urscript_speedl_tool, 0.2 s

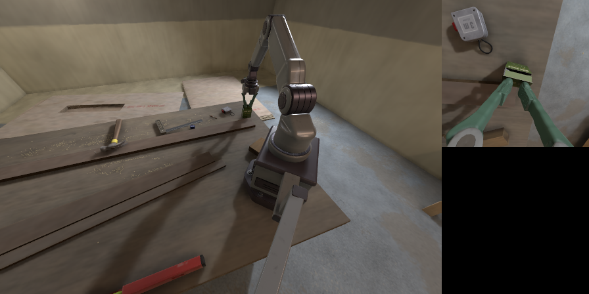R 166 459 821, 0 100 1, 99 0 14, 13. Camera 549, 0 71 70, 100 0 0

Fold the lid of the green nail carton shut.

speedl(in_tool([0.037, 0.001, 0.016, 0.00, 0.00, 0.00]), a=5)
rq_move(223)
